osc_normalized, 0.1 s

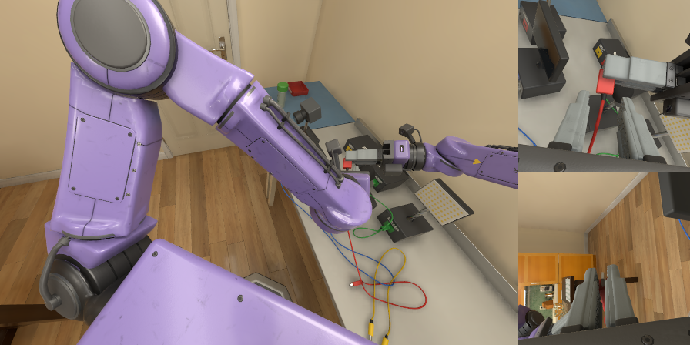R 517 -85 328, -5 92 -38, 38 -34 -86, 11. L 454 -79 333, 84 -17 -52, 5 -92 38, 33. Base. Camera 110 29 711, 54 22 -81, 38 -92 0

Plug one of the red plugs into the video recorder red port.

[0.000, 0.000, 0.000, 0.000, 0.000, 0.000, 1.00, 0.000, 0.000, 0.000, 0.000, 0.000, 0.000, 0.30, 0.152, -0.001, -0.027]
